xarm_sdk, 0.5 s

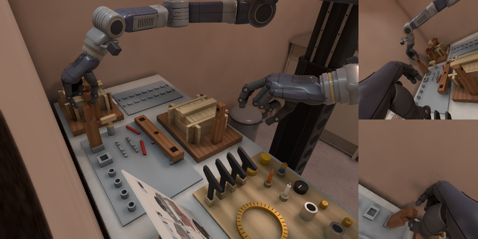R 748 -224 199, 3 0 -100, 100 3 3, 19, tips 15 22 124, 15 70 126, 7 44 74, -10 40 66, -21 39 60. L 424 134 256, 25 -39 -89, -48 74 -46, 58, tips 15 -10 125, 23 -83 126, 6 -83 126, -10 -40 66, -21 -39 60. Base. Camera 808 403 549, -43 -68 -59, -85 53 0
right.set_servo_cartesian([747.9, -224.0, 198.7, 178.1, 0.1, 91.6])
right.set_gripper_position(172)
right.move_thumb(15.1, 22.4, 124.3)
right.move_index(15.3, 69.8, 125.7)
right.move_middle(6.6, 43.8, 74.4)
right.move_ring(-9.9, 40.1, 66.1)
right.move_little(-21.1, 38.8, 59.8)
left.set_servo_cartesian([423.5, 133.6, 256.0, -152.3, 0.0, -146.8])
left.set_gripper_position(511)
left.move_thumb(15.2, -10.2, 124.5)
left.move_index(23.3, -82.8, 125.7)
left.move_middle(6.0, -82.9, 125.6)
left.move_ring(-9.7, -39.9, 66.2)
left.move_little(-21.0, -38.7, 59.8)
base.move(0.0, 0.0, 0.0)

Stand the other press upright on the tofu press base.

right.set_servo_cartesian([749.2, -224.5, 185.3, 178.6, 0.4, 91.6])
right.set_gripper_position(57)
right.move_thumb(15.3, 30.3, 124.3)
right.move_index(15.9, 58.4, 125.8)
right.move_middle(6.6, 43.9, 73.7)
right.move_ring(-9.9, 40.2, 65.7)
right.move_little(-20.9, 38.7, 59.9)
left.set_servo_cartesian([424.0, 133.5, 255.9, -152.4, 0.0, -146.8])
left.set_gripper_position(514)
left.move_thumb(15.3, -10.3, 124.5)
left.move_index(23.1, -83.7, 125.7)
left.move_middle(6.0, -83.0, 125.5)
left.move_ring(-9.7, -39.9, 66.1)
left.move_little(-20.8, -38.6, 59.9)
base.move(0.1, 0.1, 0.0)
